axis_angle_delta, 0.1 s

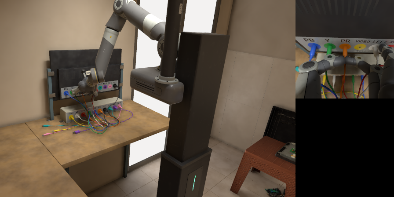R 707 127 179, 78 0 -62, -1 -100 0, 0, tips 0 -10 155, 30 96 176, 0 7 159, -30 101 173. Base. Camera -623 775 675, 69 -65 -33, -66 -74 8

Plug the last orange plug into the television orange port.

position: 0.7 -0.2 0.1; rotation: -0.25 -0.73 -0.64 0.6; thumb: 0.0 1.0 -0.6; index: 0.0 0.8 -0.4; middle: 0.0 -2.0 -1.4; ring: 0.0 0.3 -0.2
base: 0.0 0.0 0.0
